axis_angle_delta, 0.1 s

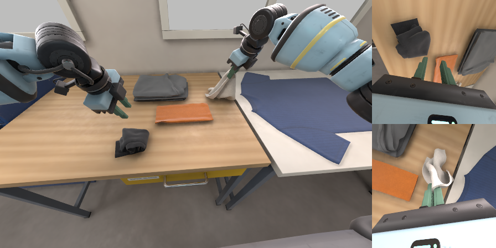R 733 -257 973, 42 10 -90, 51 -85 14, 3. L 568 162 945, 33 -12 -94, 93 -16 34, 32. Base. Head -6 46. Camera 225 -8 1210, 69 -7 -72, -10 -99 0

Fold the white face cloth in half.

right position: 0.3 0.1 3.4; rotation: -0.32 -0.57 0.75 4.9; gripper: 0.0
left position: 0.0 0.0 0.0
head: 0.1 -0.1
